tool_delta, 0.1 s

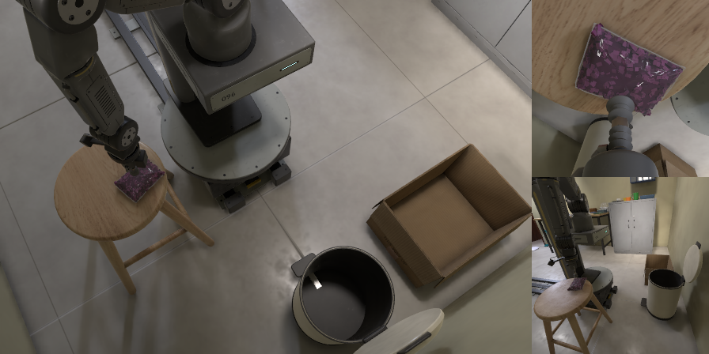R -326 958 410, -7 100 -6, 4 6 100, 0. Camera 1472, 0 92 38, 100 0 0

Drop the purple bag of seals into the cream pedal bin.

R501503522497497500500
